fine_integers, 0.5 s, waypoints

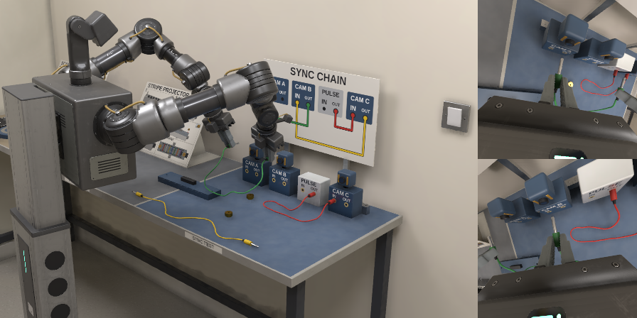R 637 -168 992, 33 30 -89, 16 -95 -26, 12. L 602 20 994, 42 -15 -90, 19 -95 25, 12. Base. Camera -672 -1846 1745, 54 77 -34, 82 -58 0
63685,-16839,99244,-28015,-1672,-5148,1233,60229,1990,99442,28470,3620,5940,1248,0,0,0

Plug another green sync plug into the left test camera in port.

66205,-16193,88339,-27974,-1874,-5164,0,62705,2518,88319,28403,3473,5921,50,-5,0,1
